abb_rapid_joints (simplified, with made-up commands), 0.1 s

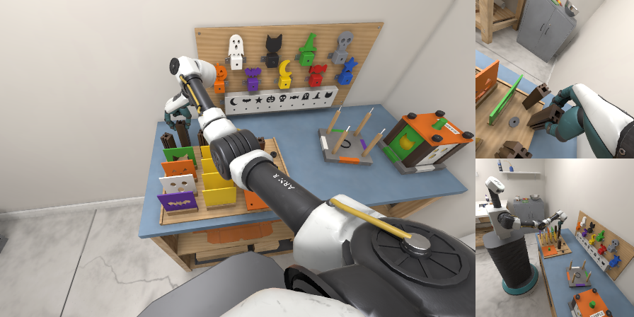R joints 64 -1 46 31 -90 -58, 670 -125 147, 0 0 -100, 44 90 -1, 27, tips 15 25 124, 24 67 125, 7 67 125, -9 41 58, -21 41 53. Torso joints 346. Base. Head -29 49. Camera 80 -40 641, 55 -31 -78, -48 -88 2
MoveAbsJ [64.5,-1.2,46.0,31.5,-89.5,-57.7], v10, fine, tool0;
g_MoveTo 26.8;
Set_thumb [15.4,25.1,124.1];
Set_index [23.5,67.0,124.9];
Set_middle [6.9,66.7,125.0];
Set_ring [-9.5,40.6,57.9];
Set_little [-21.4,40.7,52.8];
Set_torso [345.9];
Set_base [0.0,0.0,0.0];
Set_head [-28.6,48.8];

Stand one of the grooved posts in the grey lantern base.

MoveAbsJ [67.3,-1.2,49.4,31.6,-94.9,-54.4], v300, fine, tool0;
g_MoveTo 12.1;
Set_thumb [17.2,44.9,118.2];
Set_index [22.5,58.2,122.4];
Set_middle [6.3,56.7,121.2];
Set_ring [-10.0,41.4,56.7];
Set_little [-21.3,41.4,51.4];
Set_base [0.1,-0.1,0.0];
Set_head [-28.7,48.6];
